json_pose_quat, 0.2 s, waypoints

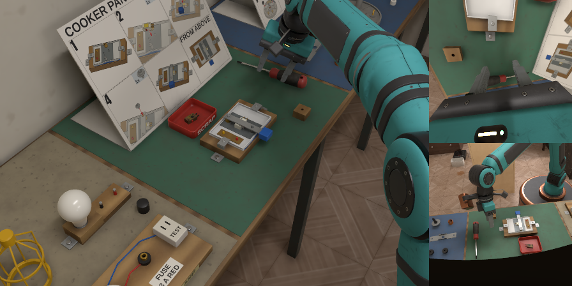R 411 -786 87, 27 -10 -96, 96 -8 28, 51. Camera 335 143 788, 16 -68 -72, -97 -23 0
{"arm": {"position": [0.411, -0.786, 0.087], "rotation": [0.128, 0.730, 0.668, 0.066], "gripper": 0.051}}

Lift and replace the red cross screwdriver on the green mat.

{"arm": {"position": [0.394, -0.817, 0.081], "rotation": [0.189, 0.530, 0.826, 0.039]}}
